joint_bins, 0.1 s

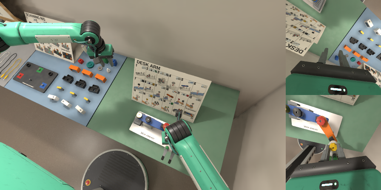R joints 30 65 -56 121 -121 82 26, 419 -333 203, 0 1 -100, 42 -91 -1, 23. L joints 84 29 -96 90 -95 81 -96, 624 115 321, 0 0 -100, -39 92 0, 37. Torso joints 869. Base. Camera 291 -330 968, 34 27 -90, 43 -90 -11

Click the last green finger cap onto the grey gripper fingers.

128 128 128 127 128 128 128 0 128 128 128 128 128 128 128 85 128 128 128 128
